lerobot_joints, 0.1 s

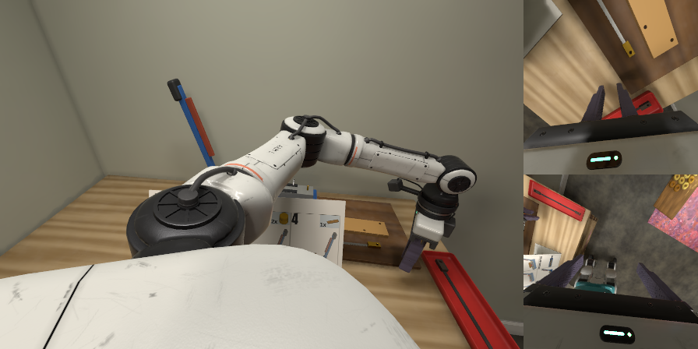R joints 127 14 -84 68 -60 115 -118, 435 -72 460, 0 0 -100, 0 -100 0, 128. L joints 84 57 -95 78 89 -80 -24, 519 400 64, 0 0 -100, 71 70 0, 30. Torso joints 394. Base. Head 80 32. Camera 86 88 565, 15 83 -53, 98 -18 0
{"right_j1.pos": 126.6, "right_j2.pos": 14.5, "right_j3.pos": -84.5, "right_j4.pos": 67.8, "right_j5.pos": -60.1, "right_j6.pos": 115.3, "right_j7.pos": -118.1, "right_grip.pos": 100, "left_j1.pos": 83.9, "left_j2.pos": 56.6, "left_j3.pos": -94.7, "left_j4.pos": 77.6, "left_j5.pos": 88.8, "left_j6.pos": -79.7, "left_j7.pos": -24.1, "left_grip.pos": 23, "t1.pos": 393.8, "forward.pos": 0.0, "left.pos": 0.0, "turn_left.pos": 0.0, "pan.pos": 79.6, "tilt.pos": 32.1}

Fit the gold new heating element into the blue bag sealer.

{"right_j1.pos": 126.5, "right_j2.pos": 14.5, "right_j3.pos": -84.5, "right_j4.pos": 67.9, "right_j5.pos": -60.2, "right_j6.pos": 115.2, "right_j7.pos": -118.1, "right_grip.pos": 100, "left_j1.pos": 83.2, "left_j2.pos": 61.4, "left_j3.pos": -93.3, "left_j4.pos": 73.9, "left_j5.pos": 89.5, "left_j6.pos": -80.6, "left_j7.pos": -17.7, "left_grip.pos": 23, "t1.pos": 394.5, "forward.pos": -0.1, "left.pos": -0.1, "turn_left.pos": 0.0, "pan.pos": 79.5, "tilt.pos": 32.1}
